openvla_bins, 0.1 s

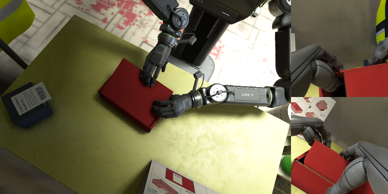R 43 -74 687, -11 71 70, -49 57 -66, 81, tips 12 -11 103, 18 90 104, 3 92 105, -10 92 102, -24 88 86. L 39 19 657, -89 2 46, 42 -38 83, 3, tips 8 -31 103, 17 -42 102, 2 -51 105, -10 -54 101, -24 -53 91. Base. Camera 730, 8 -34 -94

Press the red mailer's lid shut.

128 128 128 128 128 128 255 128 128 128 128 128 128 128 128 128 128 128 128 128 128 128 128 128 128 128 128 128 0 124 141 141 128 123 131 128 122 131 128 126 129 128 127 128 128 128 128
